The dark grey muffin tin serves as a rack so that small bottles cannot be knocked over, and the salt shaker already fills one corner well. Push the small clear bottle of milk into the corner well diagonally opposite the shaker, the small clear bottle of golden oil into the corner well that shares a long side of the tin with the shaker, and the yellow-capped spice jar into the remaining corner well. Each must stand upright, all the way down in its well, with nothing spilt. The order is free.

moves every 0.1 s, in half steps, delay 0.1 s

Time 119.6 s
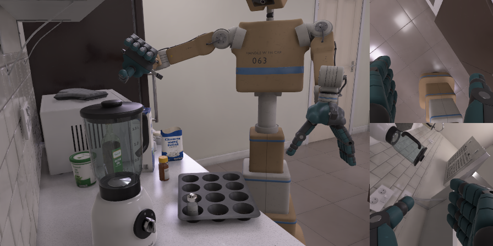C515 R445514524495493400558418503071t500451680i543547684m514547684r486547684l457547684e463522672 L611597498489599490402492520156t500597680i543407683m514407683r486407683l457407683e650560576

R497502493480514471500t500501500i500499500m500499500r500499500l500499500
R498502490480514471500
R500502488482514471500
R502502487482514471500
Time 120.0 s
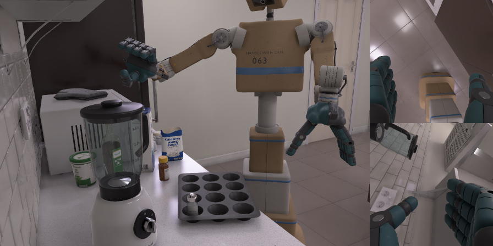C515 R444515521481482404539408510062t500456680i543543683m514543683r486543683l457543683e469536667 L611597498489599490402492520156t500597680i543407683m514407683r486407683l457407683e649560576

R502502487482514471500
R503502485482516471500
R505500485484516468500
R507500484484516468500t500499500
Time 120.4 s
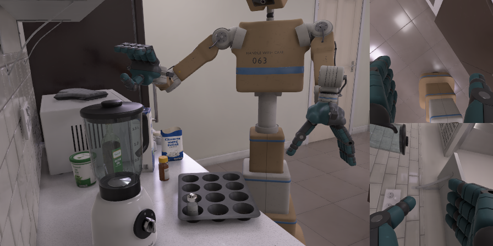C515 R444516517466475409519404519066t500453680i543545684m514545684r486545684l457545684e476548658 L611597498489599490402492520156t500597680i543407683m514407683r486407683l457407683e649560576

R507500484484516470500
R507502484486514470500
R509500484486514468500
R512500486488516468500
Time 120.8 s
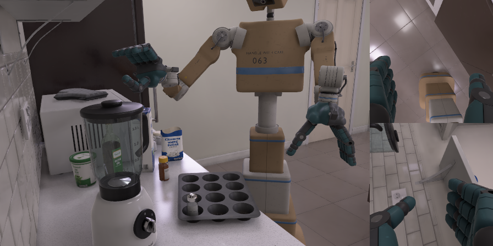C515 R445518513450476417499404528067t500452680i543545684m514545684r486545684l457545684e486557648 L611597498489599490402492520156t500597680i543407683m514407683r486407683l457407683e649560576

R513502485488516468500
R515502485488514468500
R516504487488514468500
R518504488490514467500
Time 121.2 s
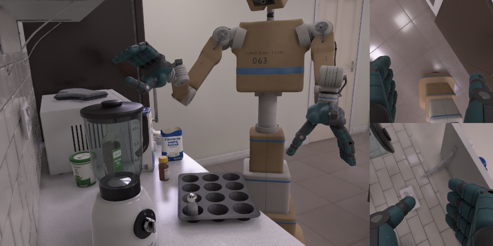C515 R447519509436482425480410538067t500452680i543545684m514545684r486545684l457545684e495562635 L611597498489599490402492520156t500597680i543407683m514407683r486407683l457407683e649560576

R519504490490514467500
R520506490490514467500
R521508492492514467500
R521510494492514467500
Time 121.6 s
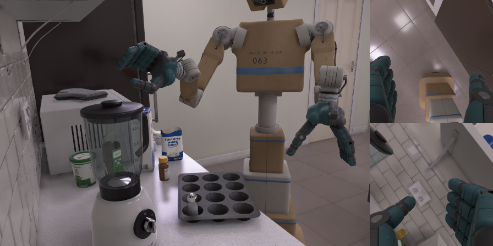C515 R450521506426494433463420548067t500452680i543545684m514545684r486545684l457545684e504563624 L611597498489599490402492520156t500597680i543407683m514407683r486407683l457407683e649560577

R522510496492516467500
R524512496492516467500
R526512497492514467500
R527516501493514465500
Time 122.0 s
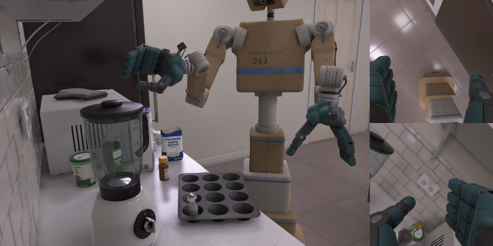C515 R454525504419510442451434557067t500452680i543545684m514545684r486545684l457545684e511561614 L611597498489599490402492520156t500597680i543407683m514407683r486407683l457407683e649560577

R527516503494516467500
R529516503494516467500
R529518505494516467500
R528518509496518466500
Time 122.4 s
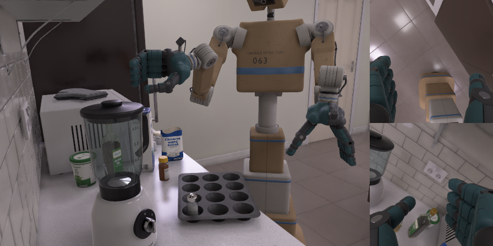C515 R460530504418527450443451567067t500452680i543545684m514545684r486545684l457545684e515557607 L611597498489599490402492520156t500597680i543407683m514407683r486407683l457407683e649560577

R530520510496518468500
R533520512496518468500
R532522516498520468500
R530518519498520470500
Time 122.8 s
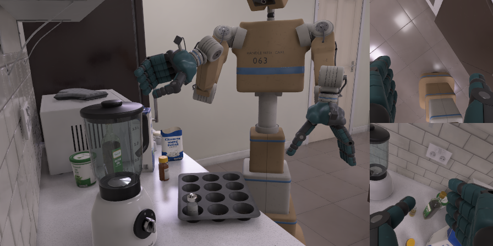C515 R466535506421546460443468576067t500452680i543545684m514545684r486545684l457545684e518553600 L611597498489599490402492520156t500597680i543407683m514407683r486407683l457407683e649560577

R530518519499520472500
R528516517499518474500
R523512516500516480500
R517508515501512485500
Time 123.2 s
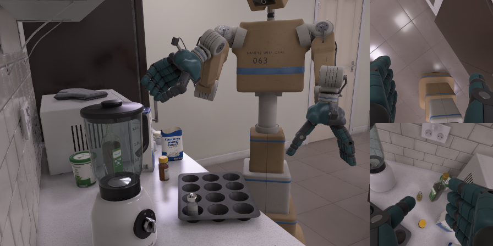C515 R472540510427561470450481584067t500452680i543545684m514545684r486545684l457545684e519549596 L611597498489599490402491520156t500597680i543407683m514407683r486407683l457407683e649560577

R512504510502508489500
R507500507501504494500
hold
hold
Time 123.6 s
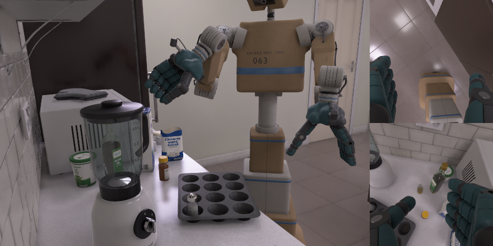C515 R474542512430567476454484587067t500452680i543545684m514545684r486545684l457545684e519547594 L611597498489599490402491520156t500597680i543407683m514407683r486407683l457407683e649560577

hold
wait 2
R503492504
R503492506
hold
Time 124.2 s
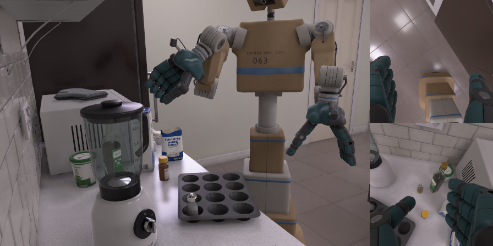C515 R474542512430568476454484587067t500452680i543545684m514545684r486545684l457545684e519547594 L611597498489599490402491520156t500597680i543407683m514407683r486407683l457407683e649560577

R503496504
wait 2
R502500502 L502502502
R503508504e503506493 L502510502e499506492
R503520504e503520493 L503522504e499520492
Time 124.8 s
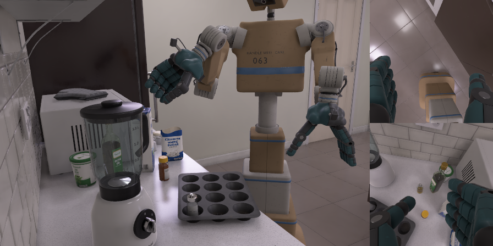C515 R474542512430568476454484587067t500452680i543545684m514545684r486545684l457545684e519547595 L611597498489599490402491520156t500597680i543407683m514407683r486407683l457407683e649560577

R503532504e503532493 L503532504e499532492
R502540502e503538493 L500540502e499536492
R502550502e504544497 L500550502e497540494
R502550502e504544497 L503552504e497540496
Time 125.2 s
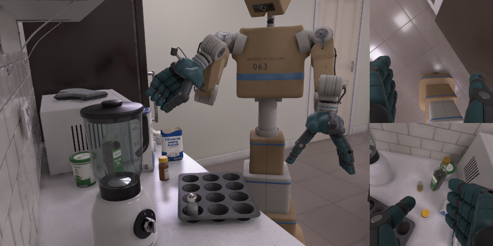C515 R474551512430568476454484587067t500452680i543545684m514545684r486545684l457545684e519554595 L611606498489599490402491520156t500597680i543407683m514407683r486407683l457407683e649567577

R503544504e503540495 L503546504e499538494
R503538504e503536493 L502538502e499536492
R503538504e503536493 L500536502e498534490
R502538502e503536493 L502538502e499536492
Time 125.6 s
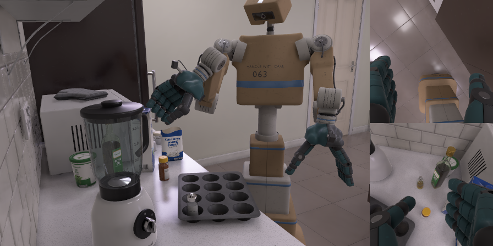C515 R474561512430568476454484587067t500452680i543545684m514545684r486545684l457545684e519565595 L611616498489599490402492520156t500597680i543407683m514407683r486407683l457407683e649577577

R502536502e501536494 L502538502e499536492
R503536504e501536494 L502538502e499536492
R503538504e501536494 L503538504e499536492
R503538504e501536494 L503538504e499536492
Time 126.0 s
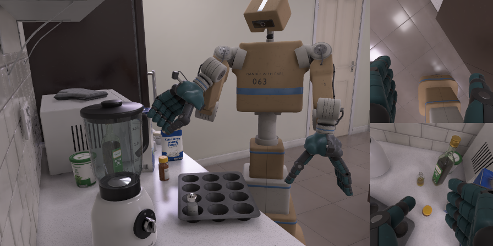C515 R474570512430568476454484587067t500452680i543545684m514545684r486545684l457545684e519574595 L611625498489599490402491520156t500597680i543407683m514407683r486407683l457407683e649586577

R502538502e501536494 L503540504e499536492
R502534502e500536492 L500536502e498534490
R502536502e501536494 L500538502e498536490
R503538504e501538494 L502538502e499536492
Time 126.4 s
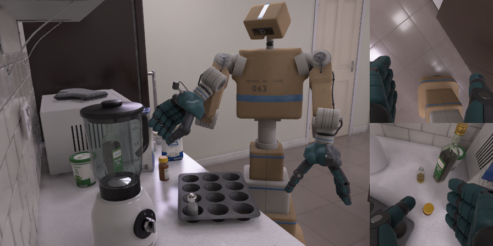C515 R474579512430568476454484587067t500452680i543545684m514545684r486545684l457545684e519583595 L611634498489599490402491520156t500597680i543407683m514407683r486407683l457407683e649596577

R501538504e501538494 L502538502e499536492
R501534504e500536492 L502534502e498536490
R502526502e498532488 L502526502e498534488
R502512502e500520488 L502514502e498522488
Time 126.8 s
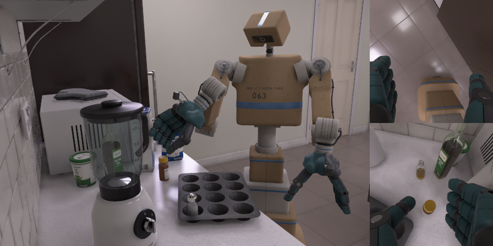C515 R474588512430568476454484587067t500452680i543545684m514545684r486545684l457545684e519592594 L611643498489599490402492520156t500597680i543407683m514407683r486407683l457407683e649605577

hold
hold
hold
hold
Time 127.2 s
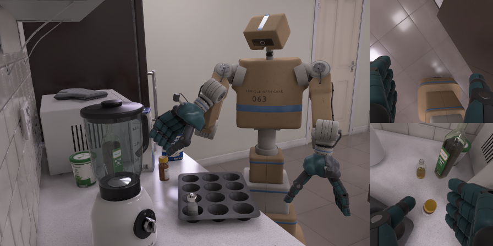C515 R474589512430567476454484587067t500452680i543545684m514545684r486545684l457545684e518595593 L611644498489599490402492520156t500597680i543407683m514407683r486407683l457407683e649608576

hold
R499506492503502495500
R495512487506504491500
R487516494508506486500
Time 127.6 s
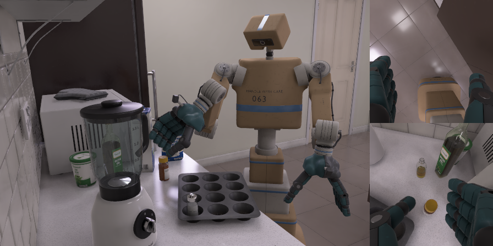C515 R474590511432569477455484588067t500452680i543545684m514545684r486545684l457545684e518594593 L611644498489599490402491520156t500597680i543407683m514407683r486407683l457407683e649608576

R483524505507506482500
R488536510504506487500
R498548511
R503546507500502500500
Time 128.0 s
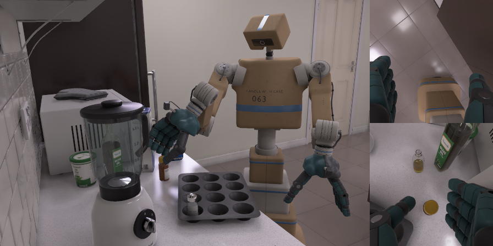C515 R471598512438577484457484589067t500452680i543545684m514545684r486545684l457545684e514590592 L611644498489599490402492520156t500597680i543407683m514407683r486407683l457407683e649608576

R505532503t500503500i500497500m500497500r500497500l500497500
R504524501t500508500i500491500m500491500r500491500l500491500
R502518502t500512500i500488500m500488500r500488500l500488500
R503508504t500512500i500488500m500488500r500488500l500488500
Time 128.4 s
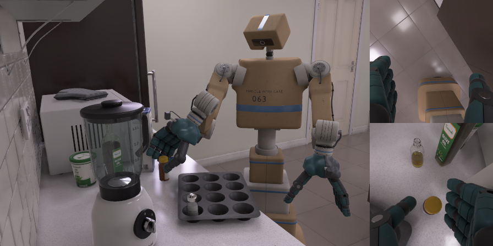C515 R471605512438577484458484589059t500455680i543540684m514540684r486540684l457540684e515595595 L611644498489599490402491520156t500597680i543407683m514407683r486407683l457407683e649608576

R503500504t500512500i500487500m500487500r500487500l500487500
Rt500512500i500487500m500487500r500487500l500487500
Rt500512500i500494500m500494500r500494500l500494500
Rt500499500i500495500m500495500r500495500l500495500
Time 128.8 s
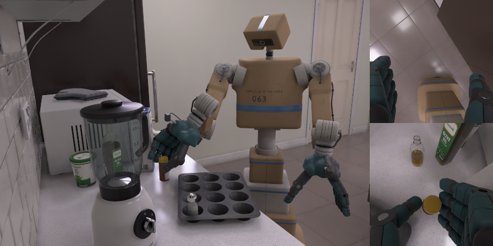C515 R471607512438577484458484589033t500467680i543525684m514525684r486525684l457525684e516596595 L611644498489599490402491520156t500597680i543407683m514407683r486407683l457407683e649608576

Rt500508497i500497498m500497498r500497498l500497498
Rt500518493i500492497m500492497r500492497l500492497
Rt500527489i500490496m500490496r500490496l500490496
R502492502
